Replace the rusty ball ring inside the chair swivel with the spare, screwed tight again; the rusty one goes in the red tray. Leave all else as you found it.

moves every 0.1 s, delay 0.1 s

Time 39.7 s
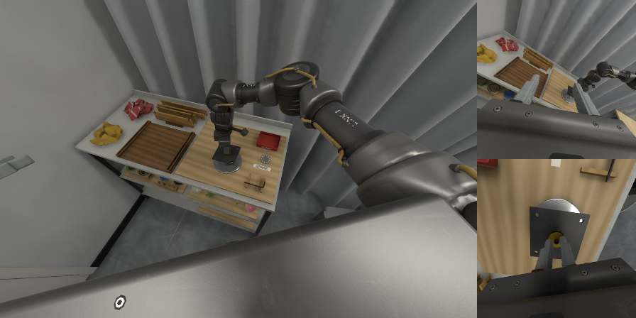C556 R485652365500600500483500401016e537559344 L385574302531529591590461482051e357595194 E487556

R500500500500557500500e499501500 L535530521494498479500e500501501
R500500500500558500500e500500500 L535531520494498478500e499499502
R500500499500554500500 L535532520493498478500e502510510
R501500500500549500500 L535531520493498478500
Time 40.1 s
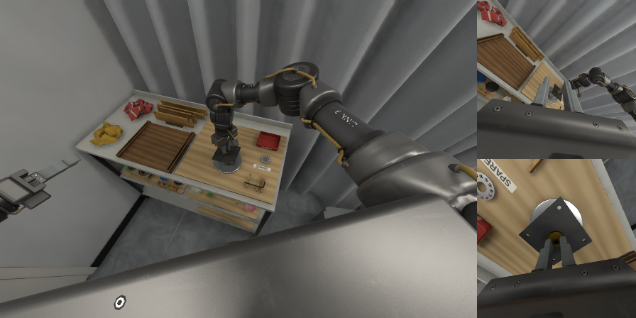C556 R485652365500600500418500443016e537560344 L399587311537526589574434489026e358597196 E487556

R501500500500536500484 L535531521493498479500
R501501500499518500500 L535532520493499480500
R500500500500496500500 L537532519494499481500
R499500500500475500500 L537532517495499482500
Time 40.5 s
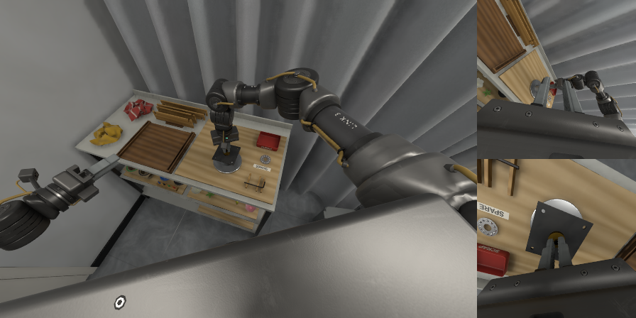C556 R485652365500600500405500469008e537562343 L414600319542524588552415498026e366612205 E487556

R499500500500458500500e497488500 L536531514496499484500
R499500500500448500500 L537532513497499485500
R500500500500444500500 L537532511498499487500
R500500500500443500500 L538532510499499488500
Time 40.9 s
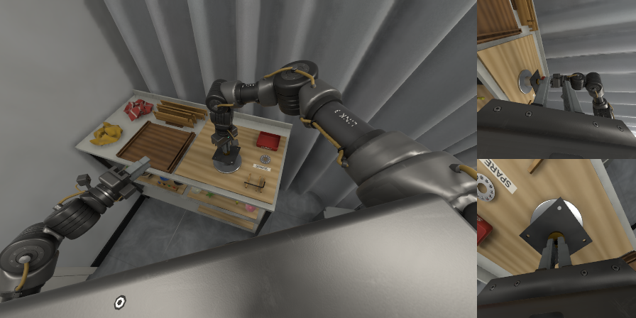C556 R485652365500600500445500417008e536557344 L429613325546518587533406502026e385629209 E487556

R500500500500443500500e494485500 L537531508500499489500
R500500500500442500500 L538532507500499490500
R500500500500442500500 L538532506501498491500
R500500500500443500500 L538532506501499491500
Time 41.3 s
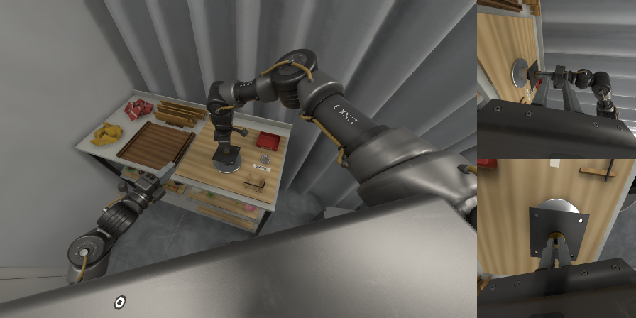C556 R485652365500600500512500401008e534553344 L443625328546512588520402502026e402637208 E487556

R500500500500443500500 L538532507501499491500
R500500500500443500500e498496500 L538532507501499491500
R500500501500442500500e500501501 L537532508501499492500
R500500501500443500500e500501501 L535532511501500493500
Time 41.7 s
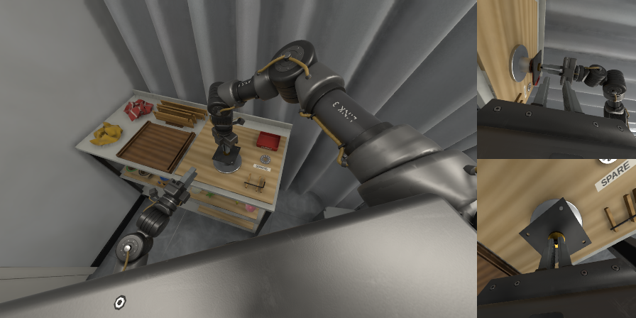C556 R485652365500600500586500450008e533549343 L461640331546503589506400500026e427642206 E487556

R499499501500443500500e499500500 L531532517500500494500
R499499501500443500500e499499501 L525531523500500496500
R499499501500443500500e499498500 L519527527
R499499501500443500500e499499500 L516523528
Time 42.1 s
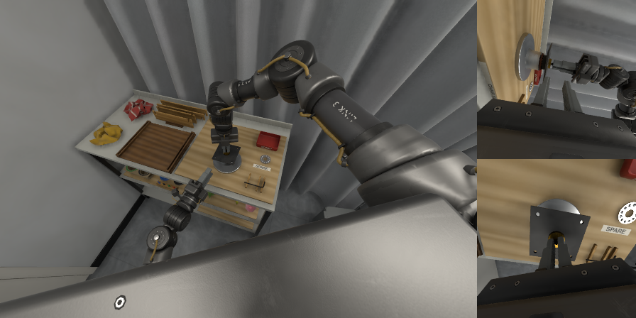C556 R485652365500600500596500528008e532549343 L472652339546500589500400500026e436644215 E487556

R499499501500443501500e501499500 L514516527
R499498501500442501500e502499502 L513509526
R499498501500442501500e501498501 L513503525
R499498500501443500500e500498501 L512501524
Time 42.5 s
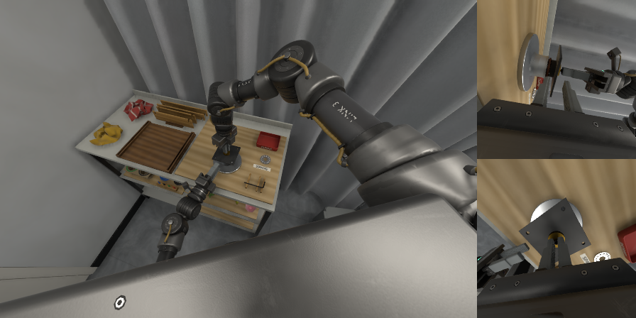C556 R485652365500600500554500584008e532548343 L477656349546500589500400500026e439644224 E487556

R499497500501443500500e501499501 L511499522
R499497500500443501500 L509500517
R499497500499442501500e500495501 L506500511500500500474
R499497500500442500500e499497500
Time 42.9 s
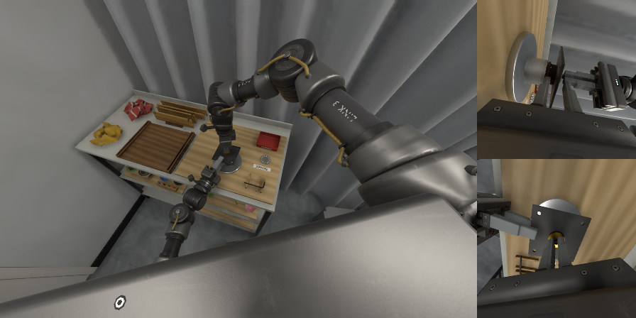C556 R485652365500600500467500594008e532548343 L481657358546500589500400500026e442643234 E487556

R499498500500446500500
R500499499500451500500 L500500500
R500499500500464500500
R500499500500482500500
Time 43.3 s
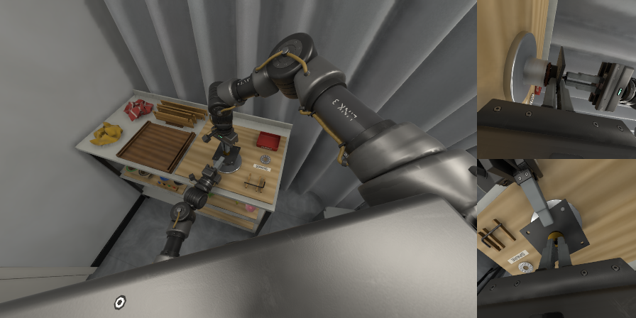C556 R485651365500600500415500553008e531544342 L481657358546500589500400500005e442643235 E487556

hold
hold
L500497500
L500495500
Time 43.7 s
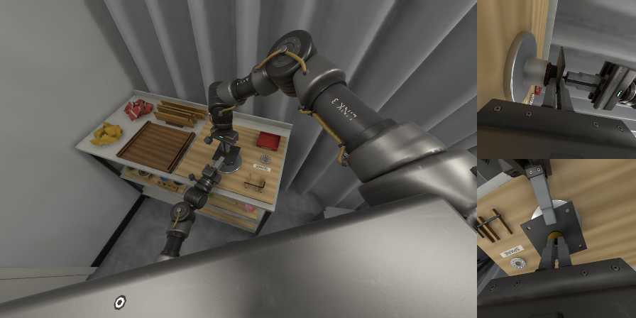C556 R485651365500600500413500549008e530544342 L481657358546500589500400500005e442643235 E487556

L500492500
R501500500500500500510 L500491500
L500493500
hold
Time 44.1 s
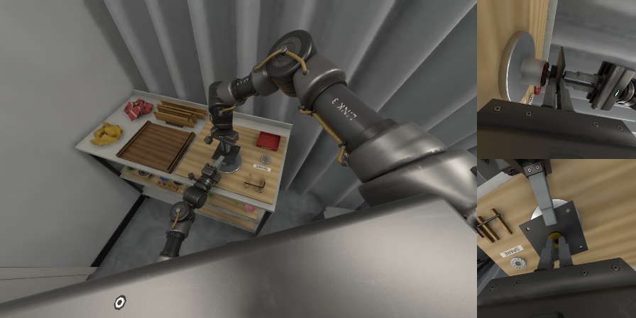C556 R485651365500600500413500549017e530544342 L481655358546502589501400502005e442643234 E487556

R500500499
R500499499
R500493499 L500496499
R500486499500501500540 L500496499
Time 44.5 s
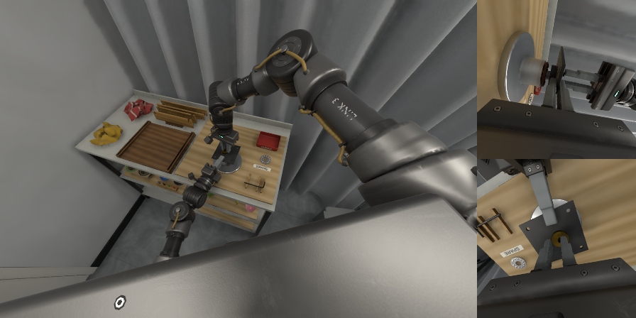C556 R485650365500600500413500549018e531543342 L481655358546501589501400501005e442643234 E487556

R500477499501504500540 L500493499
R500474499502509501540 L500489499
R499480500504522503538 L500483499
R499489500505534506500 L498480500
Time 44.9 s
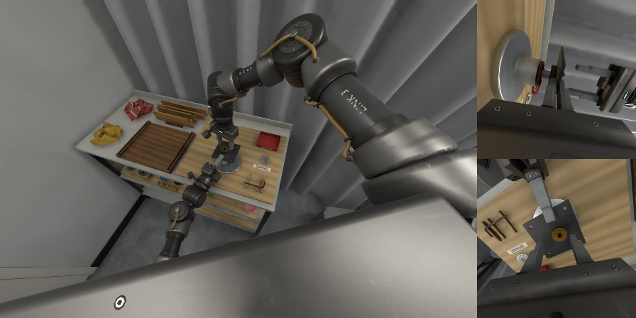C556 R485641365498600503421497562065e534537343 L481651358546501589501400501005e443643234 E487556

R500495500505541508500 L488482502502500499500e496501501
R500497501505543509500 L476488503
R499498501504543510500 L464493504
R498497500504542511500 L457496505
